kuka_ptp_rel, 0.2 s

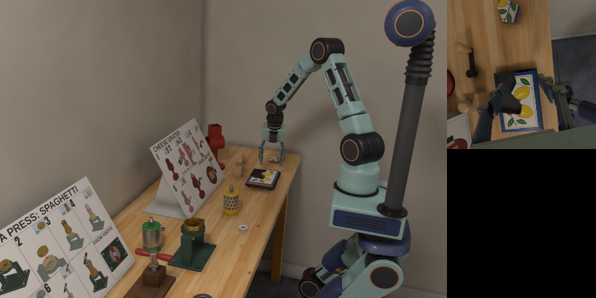R joints 43 31 4 110 -21 29 59, 397 -361 82, 5 -23 -97, -99 -16 -1, 76. Torso joints 322. Base. Camera 70 1398 782, 28 -90 -34, -95 -31 3

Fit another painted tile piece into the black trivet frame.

PTP_REL {A1 -3.71, A2 -4.78, A3 0.75, A4 2.94, A5 1.46, A6 1.42, A7 2.94}
GRIP(78.4)
